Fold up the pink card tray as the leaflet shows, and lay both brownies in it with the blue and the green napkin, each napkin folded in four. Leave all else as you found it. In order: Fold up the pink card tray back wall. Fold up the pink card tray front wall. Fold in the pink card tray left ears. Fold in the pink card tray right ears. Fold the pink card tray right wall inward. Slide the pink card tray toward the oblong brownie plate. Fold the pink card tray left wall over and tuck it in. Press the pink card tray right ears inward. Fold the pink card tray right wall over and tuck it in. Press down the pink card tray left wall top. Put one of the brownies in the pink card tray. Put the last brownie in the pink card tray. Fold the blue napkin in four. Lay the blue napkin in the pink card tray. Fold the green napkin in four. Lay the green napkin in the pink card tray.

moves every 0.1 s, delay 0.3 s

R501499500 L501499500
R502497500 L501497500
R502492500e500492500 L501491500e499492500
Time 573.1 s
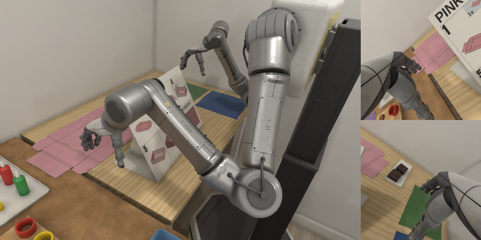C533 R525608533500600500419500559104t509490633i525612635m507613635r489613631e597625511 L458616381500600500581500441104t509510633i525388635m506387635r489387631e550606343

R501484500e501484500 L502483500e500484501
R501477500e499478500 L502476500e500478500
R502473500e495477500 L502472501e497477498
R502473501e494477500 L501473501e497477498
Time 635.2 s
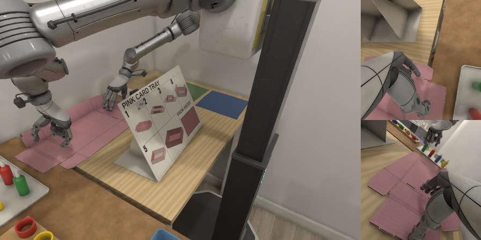C533 R435652510492598485455483413104t509490633i525612635m507612635r489613631e518558564 L402633409459591490412458478042t512489631i516409632m507453580r489456571e436530348

L510507499500515500500
L510508499500515500500
L509508499500515500500
L510508499499515500500
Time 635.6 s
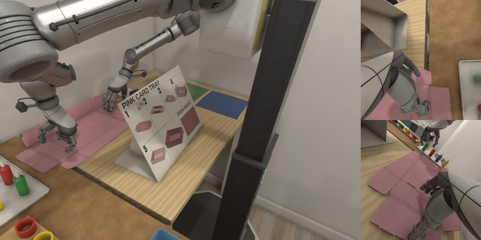C533 R435652510492599485455483413104t509490633i525612635m507612635r489613631e518558563 L406636409458591499409458498042t512489631i516409632m507453580r489456571e437532348

L510507499499515500500
L510507499500515500500
L509508499500515500500
Rt500499500 L509508499500515500500e498502504
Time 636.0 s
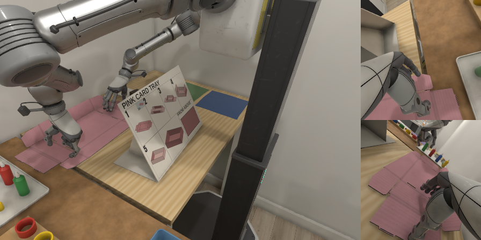C533 R435652510492599485455483413104t509490633i525612635m507612635r489613631e518558563 L409640409459591508411458518042t512489631i516409632m507453580r489456571e437533348

L509508499500516500500
L509507500500514501500
L507508500500509501500
L503509500
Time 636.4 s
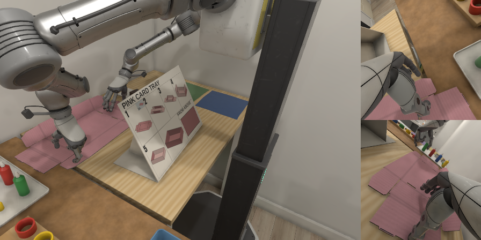C533 R435652510492599485455483413104t509490633i525612635m507612635r489613631e518558563 L413644408462591517417458537042t512489631i516409632m507453580r489456571e437535349

L501510500
L501509500
hold
hold
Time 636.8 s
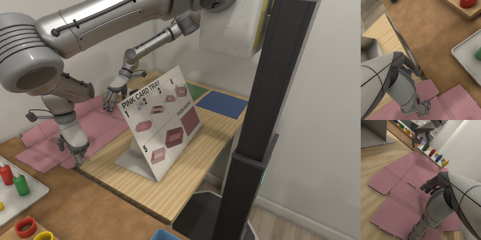C533 R435652510492599485455483413104t509490633i525612635m507612635r489613631e518558563 L415648408464591522422458546042t512489631i516409632m507453580r489456571e437536350

L501499500
hold
L501500500
L500504501
R502501500 L499508502
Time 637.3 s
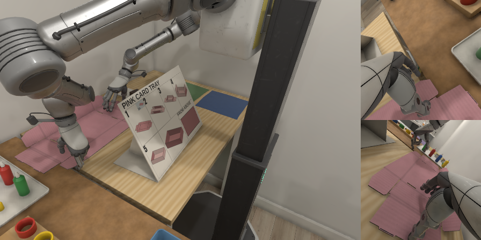C533 R435652510492599485455483413104t509490633i525612635m507612635r489613631e518558563 L414650408463591522422457546042t512489631i516409632m507453580r489456571e438538350

L499509502
L499508501
L500508501
L500507501
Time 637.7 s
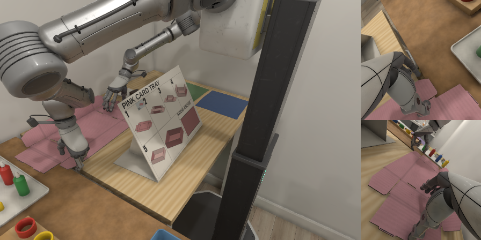C533 R435652510492599485455483413104t509490633i525612635m507612635r489613631e518558563 L414653409463591522422458546042t512489631i516409632m507453580r489456571e438540351

L497504502
L494501504
L492499506500500500500
L493499506
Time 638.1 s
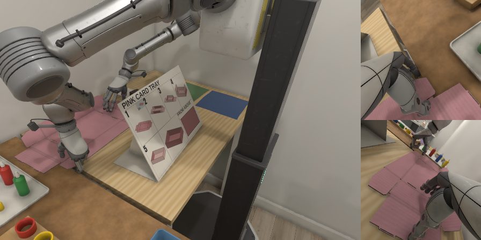C533 R435652510492599485455483413104t509490633i525612635m507612635r489613631e517558563 L413656409463591522422458546042t512489631i516409632m507453580r489456571e438542353

L495499503
Li501501501
Rt500501500
hold
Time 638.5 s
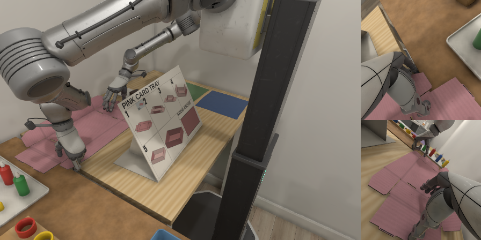C533 R435652510492599485455483413104t509490633i525612635m507612635r489613631e517558563 L410657411464591522422458546042t512489631i516408632m507453580r489456571e437543355

Lt500499498i500503498
Lt500497500i500504500
L501500501t501490499i501511499m500500498r500500498
L501501501t501481497i502519497m500500496r500500497
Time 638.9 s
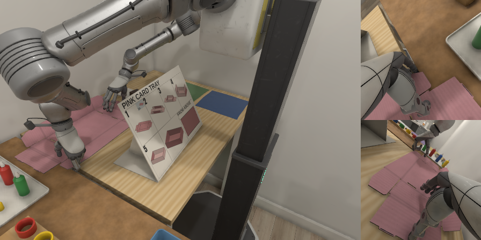C533 R435652510492599485455483412104t509490633i525612635m507612635r489613631e517558563 L410657411464591522422458546042t512489631i516408632m507453580r489456571e437543356

Rt500498499 L501501500t502474493i503526493r500500497
Rt500497498 Lt501480494i503520494m500500497r500500497
Rt500496498 Lt500486494i503517490m500500497r500500497
Lt500489495i502511491
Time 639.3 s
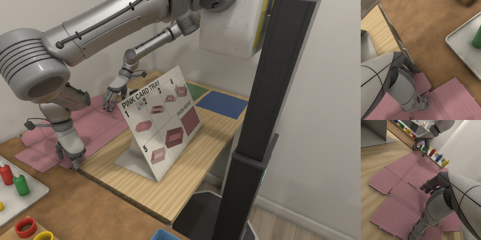C533 R435652510492599485455483413104t509490633i525612635m507612635r489613631e517558563 L409657411464591522422458546020t515474628i517424630m507453577r489456569e437544356

Lt500496498i500502499m500500501r500500501
Rt500497499 Lt500502502i499495504m500500502r500500502
Lt500501502i499495504
Lt499503503i499496502
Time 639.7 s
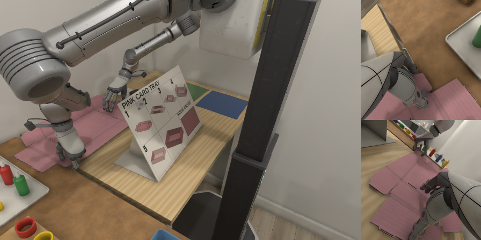C533 R435652510492599485455483413104t509488631i525612635m507612635r489613631e517558563 L409657411463590522422457546011t516471626i519434623m507453574r489456566e437544356

Lt500501503
Rt500498499 L502499500t499502504i500495500
Lt498512504i500493499m500500502r500500501
Lt497519502i500492497m500500503r500500502
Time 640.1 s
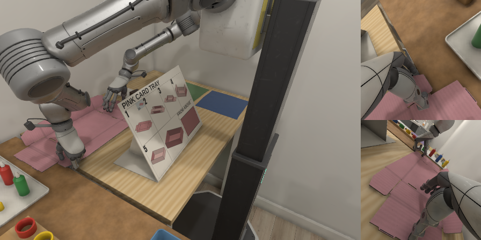C533 R435652510492599485455483413104t508487631i525612635m507612635r489613631e518558563 L409657411463591522422458546015t515473629i518430627m507453576r489456568e437544356

Lt497520500i499491496m500500503r500500503
Lt498511500i498490496m500500502
Lt500502500i499490497
Lt500498501i499496500m500500501
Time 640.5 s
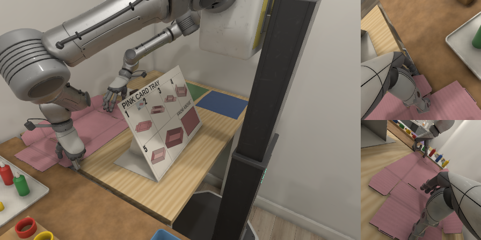C533 R435652510492599485455483413104t508487631i525612635m507612635r489613631e518558563 L410657411464591522422458546034t512487633i517422625m507453578r489456569e437544356

Li500502502
Lt500498499i500504502
hold
Lt500498498
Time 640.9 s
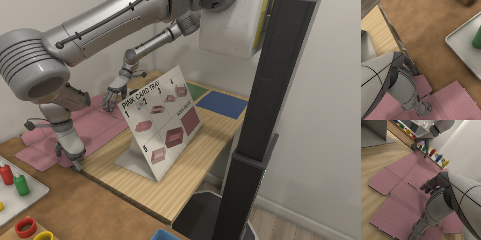C533 R435652510492599485455483413104t508487631i525612635m507612635r489613631e518558563 L410657411464591522422458546044t512493634i516412622m507453580r489456571e437544356

Lt500498497
Lt500498497
Lt500498497i500501500
Lt500498497
Lt501497497
hold
Lt501497498
